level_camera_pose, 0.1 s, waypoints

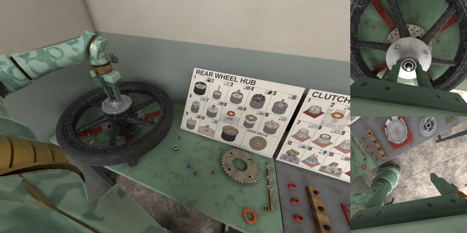R 522 188 -167, 0 100 1, 82 1 -57, 110. L -271 353 477, 0 100 0, 91 0 -42, 39. Base. Head 35 45. Camera 529, 0 71 71, 100 0 0
R630547208500600501582501443110 L432588369500600500591500458039 B500500500 E500500

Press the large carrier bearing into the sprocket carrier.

R631547208500600500582500443110 L432588369500600501591500458049 E499500
